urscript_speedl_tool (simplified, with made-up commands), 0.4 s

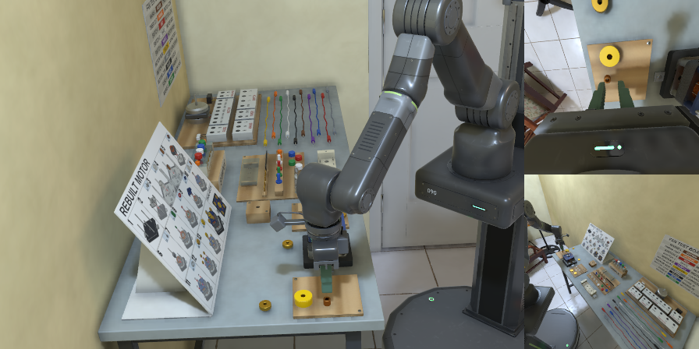R 60 768 949, 0 100 1, 4 -1 100, 23. Base. Camera 826, -4 47 88, 100 9 0

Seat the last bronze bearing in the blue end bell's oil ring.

speedl(in_tool([0.001, -0.019, 0.013, 0.00, 0.00, 0.00]), a=5)
rq_move(202)
set_base([0.000, 0.000, 0.000])
